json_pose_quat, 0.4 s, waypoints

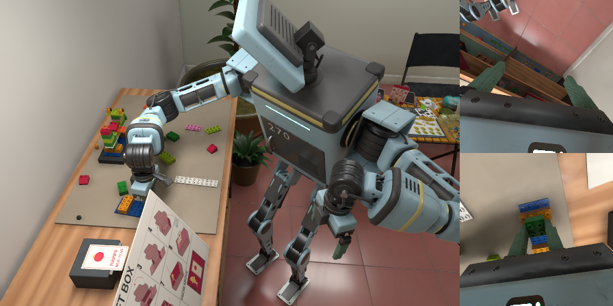R 550 -217 70, 0 -1 -100, 83 55 -1, 30. L 341 297 204, 0 -1 -100, 49 87 0, 110. Base. Camera 883 475 963, -52 -51 -68, -71 70 1
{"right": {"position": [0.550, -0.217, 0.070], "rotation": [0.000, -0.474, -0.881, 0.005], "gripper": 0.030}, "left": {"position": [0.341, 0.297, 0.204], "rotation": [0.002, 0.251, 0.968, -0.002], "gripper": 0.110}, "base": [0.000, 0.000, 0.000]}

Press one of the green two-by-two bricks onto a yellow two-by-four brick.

{"right": {"position": [0.550, -0.217, 0.068], "rotation": [0.000, -0.474, -0.881, 0.004], "gripper": 0.020}, "left": {"position": [0.340, 0.297, 0.205]}}
